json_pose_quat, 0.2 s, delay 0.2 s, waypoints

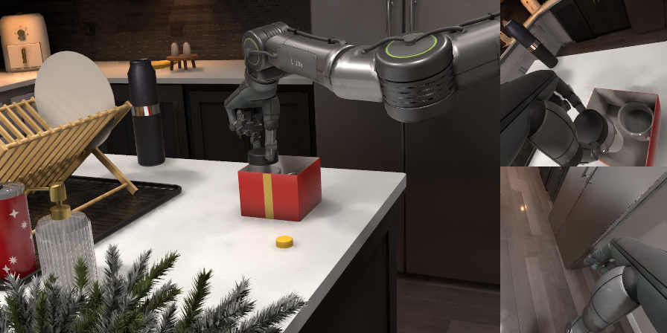R 688 -494 183, 0 0 -100, 100 0 0, 114, tips 18 -13 147, 25 124 148, 5 125 149, -15 125 145, -33 123 122. L 593 756 136, 0 0 -100, -100 -1 0, 35, tips 18 -20 148, 18 -91 149, 7 -54 74, -12 -51 66, -26 -50 60. Camera -638 1196 479, 91 -30 -28, -33 -94 -7
{"right": {"position": [0.688, -0.494, 0.183], "rotation": [0.000, -0.707, -0.707, 0.001], "gripper": 0.114, "thumb": [0.018, -0.013, 0.147], "index": [0.025, 0.124, 0.148], "middle": [0.005, 0.125, 0.149], "ring": [-0.015, 0.125, 0.145], "little": [-0.033, 0.123, 0.122]}, "left": {"position": [0.593, 0.756, 0.136], "rotation": [0.000, -0.712, 0.702, -0.001], "gripper": 0.035, "thumb": [0.018, -0.020, 0.148], "index": [0.018, -0.091, 0.149], "middle": [0.007, -0.054, 0.074], "ring": [-0.012, -0.051, 0.066], "little": [-0.026, -0.050, 0.060]}}

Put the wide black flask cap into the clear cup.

{"right": {"position": [0.688, -0.495, 0.183], "rotation": [0.001, -0.707, -0.707, 0.001]}, "left": {"position": [0.594, 0.755, 0.122], "rotation": [0.000, -0.707, 0.707, 0.001], "gripper": 0.020, "thumb": [0.019, -0.033, 0.146], "index": [0.020, -0.078, 0.147], "middle": [0.007, -0.053, 0.075]}}
